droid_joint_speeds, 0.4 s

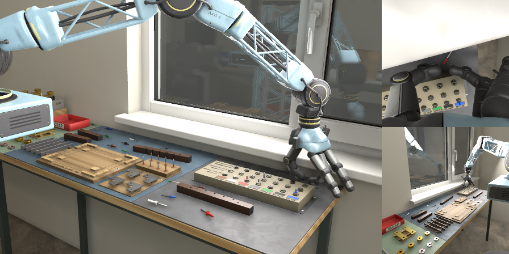R joints 47 67 4 61 -5 48 66, 678 -631 29, 4 -5 -100, -33 -94 3, 15, tips 0 -21 158, 30 125 156, 0 18 160, -30 125 157. Torso joints 513. Camera -450 -945 509, 80 53 -27, 55 -83 2

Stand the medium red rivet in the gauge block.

[-0.01, 0.08, -0.01, -0.05, 0.01, -0.03, 0.00, 0.90, 0.000, 0.000, 0.000, 0.000, 0.000, 0.000, 0.000, 0.000, 0.000, 0.000, 0.000, 0.000, 0.000]
